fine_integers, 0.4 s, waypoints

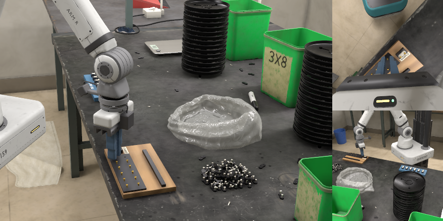R 497 -49 795, -1 0 -100, 11 99 0, 12. Camera 919 -1003 1385, -27 87 -42, 95 31 3
49673,-4902,79503,-1736,-31305,-32,1186

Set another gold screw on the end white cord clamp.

49687,-4902,79472,-1737,-31312,-32,886
